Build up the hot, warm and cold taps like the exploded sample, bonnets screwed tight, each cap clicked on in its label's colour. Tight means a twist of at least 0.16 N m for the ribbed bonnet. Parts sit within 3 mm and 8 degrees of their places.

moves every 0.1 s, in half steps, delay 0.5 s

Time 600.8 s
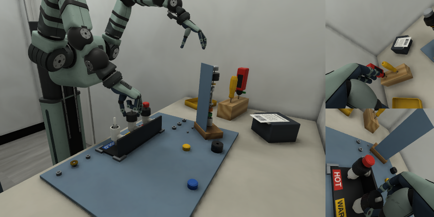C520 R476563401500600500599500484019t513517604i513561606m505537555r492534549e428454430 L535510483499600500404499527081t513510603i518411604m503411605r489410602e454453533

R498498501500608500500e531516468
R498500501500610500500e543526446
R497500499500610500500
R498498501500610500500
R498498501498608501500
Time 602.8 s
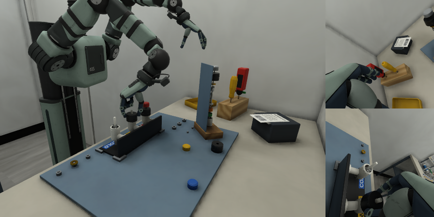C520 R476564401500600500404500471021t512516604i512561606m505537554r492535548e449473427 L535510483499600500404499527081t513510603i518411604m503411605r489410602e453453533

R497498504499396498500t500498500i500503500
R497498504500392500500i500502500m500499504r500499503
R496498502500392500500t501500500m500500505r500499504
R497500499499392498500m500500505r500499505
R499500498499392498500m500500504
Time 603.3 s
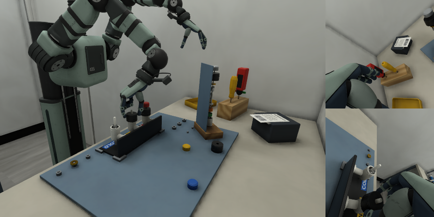C520 R476563400500600500414500449025t512513604i512564606m505537554r492535549e448471430 L535510483499600500404499527081t513510603i518411604m503411605r489410602e453453533

R500498500500392500500r500500502
R500498500500394500500m500500502
R498498501501396497500
R498498501501402497500
R499498498499408498500
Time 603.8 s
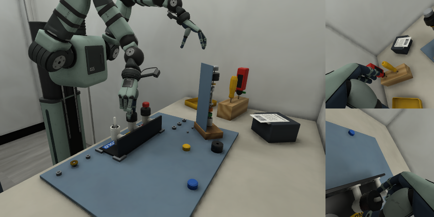C520 R476563401500600500499500400027t512512604i512567606m505537560r492534554e437460439 L535510484499600500404499527081t513510603i518411604m503411605r489410602e454453533

R499500498500412500500
R497500499500412500500e440524400
R498498501499410498500e455528424
R499498503499402498500
R499498503499394498500
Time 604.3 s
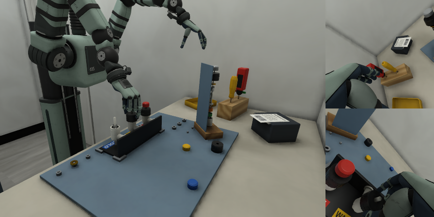C520 R476563401500600500581500442027t512512604i512567606m505537562r492534555e422453422 L535510483499600500404499527081t513510603i518411604m503411605r489410602e454453533

R498498501499390498500
R498500501499390498500
R496500502500392500500
R497498504498392501500
R497498504498392501500
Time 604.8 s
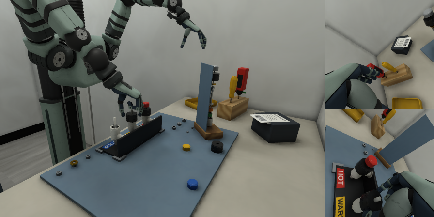C520 R476563401500600500597500524027t512512604i512567606m505537562r492534555e407459396 L535510483500600500404500527081t513510603i518411604m503411605r489410602e454453533

R497498504500392500500
R497498504500390500500
R496498502498396501500
R497498504500434500500
R497498504501476502500
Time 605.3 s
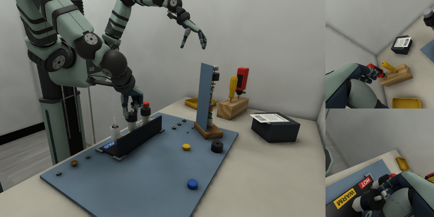C520 R476563401500600499519501598027t512512604i512567606m505537562r492534555e421469391 L535510483500600500404500527081t513510603i518411604m503411605r489410602e454453533

hold
hold
R499502503t500502500i500498500
Rt500505500i500495500
Rt500505500i500495500
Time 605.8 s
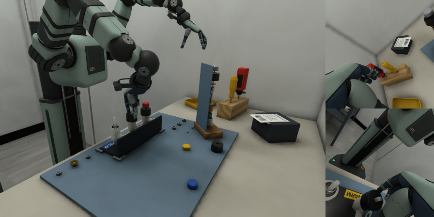C520 R476563401500600500450500587027t512512604i512567606m505537562r492534555e436473399 L535510483499600500404499527081t513510603i518411604m503411605r489410602e454453533

Rt500505500i500495500
Ri500495499
Rt500505499i501492498m500500497r500500498
hold
R498498501499508498500t501507499i501491499r500500497
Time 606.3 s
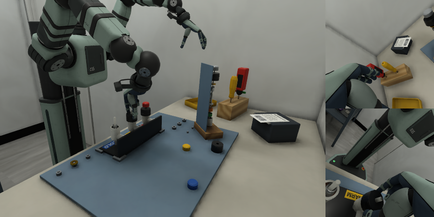C520 R476564401500600500450500587023t513515605i512564606m505537562r492534555e437473399 L535510483499600500404499527081t513510603i518411604m503411605r489410602e454453533

R498498501499546498500m500500497
R498498501500586500500i501491499r500500498
R498498501502604499500m500500497r500500498
R498498501500608500500m500500497r500500498
R498498501500608500500
R499498503500608500500e425478487
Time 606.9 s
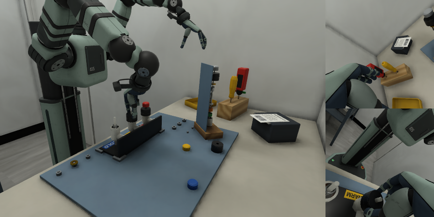C520 R476564402500600500456500590020t512517604i513562605m505537559r492534552e436473399 L535510483499600500404499527081t513510603i518411604m503411605r489410602e454453533

R499500503500610500500i500493499r500501499
R498500501500608500500t502506499
R498498501500608500500r500501499
R500498500498608501500m500500501
R501500502498600501500
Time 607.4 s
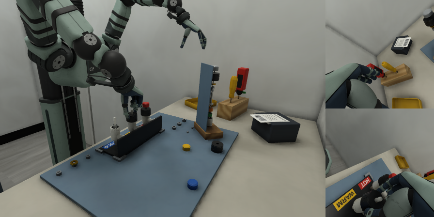C520 R476564401500600500551500586020t512517604i513562606m506537555r492534550e417468390 L535510483499600500404499527081t513510603i518411604m503411605r489410602e454453533

R499498503500592500500t501505500r500500501
R499498503500588500500t501504500i501494499m500500501
R498500501500586500500
R499498503500588500500t501503499i500495499m500500501r500500501
R499500503500594500500i500496499m500500502r500500501
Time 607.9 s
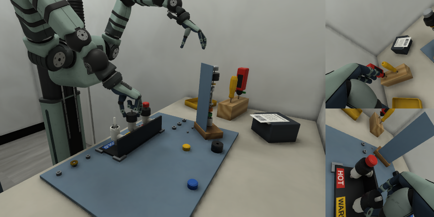C520 R476564401499600500600501502020t513517604i513562606m506537555r492535549e407459396 L535510483499600500404499527081t513510603i518411604m503411605r489410602e454453533

R499500503500600500500t501505499i500495499r500500502
R498498501500606500500m500500501r500500501e551528551
R498498501499610498500t501506499i500493499m500500499e548532513
R497500499499610498500t501507499i500492499r500500499
R498500501500608500500m500500498r500500498
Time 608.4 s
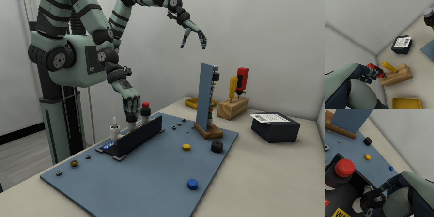C520 R476563401500600500570500428020t513517605i513562606m505537556r492535550e424453426 L535510483499600500404499527081t513510603i518411604m503411605r489410602e454453533

R498498501500608500500m500500498
R498500501500608500500t502507499r500501498
R496500502503608501500
R496500502503606501500t502506499
R496500502501572502500t501505499i501493499
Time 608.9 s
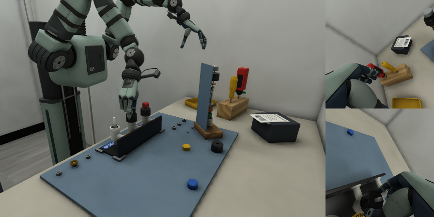C520 R476564401500600500477500403019t512517604i512561605m505537557r492535551e437460439 L535510483500600500404499527081t513510603i518411604m503411605r489410602e454453533

R496498502500528500500
Rr500499501
Rt501506499
Rt501507499i501493499
hold
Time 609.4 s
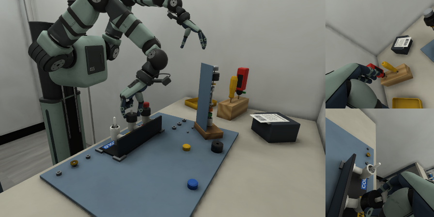C520 R476564401500600500406500466019t513517604i512562606m506537555r492536548e448471429 L535510483500600500404499527081t513510603i518411604m503411605r489410602e454453533

Rt500504499i500496499
Rt500501500i500499500
R498496501t500499500i500501500
hold
Rt500499500i500501500
Rt500499500i500501500
R498500501500484500500t500496500i500504500
R498500501500442500500
